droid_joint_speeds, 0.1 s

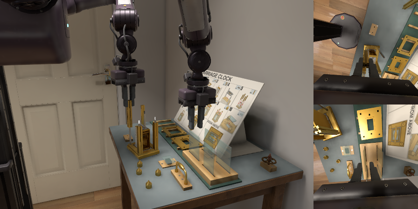R joints 98 24 -122 89 -61 8 64, 506 -129 140, 0 0 -100, 100 1 0, 20. L joints 106 16 -117 123 -63 1 117, 319 36 188, -1 0 -100, 97 22 -1, 14. Torso joints 880. Base. Camera 168 -739 411, 30 91 -28, 95 -32 0

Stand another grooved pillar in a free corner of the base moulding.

[0.00, 0.00, 0.00, 0.00, 0.00, 0.00, 0.00, 0.81, -0.40, -0.23, -0.28, -0.28, 0.14, -0.45, -0.09, 1.00, 0.000, 0.000, 0.000, 0.00]
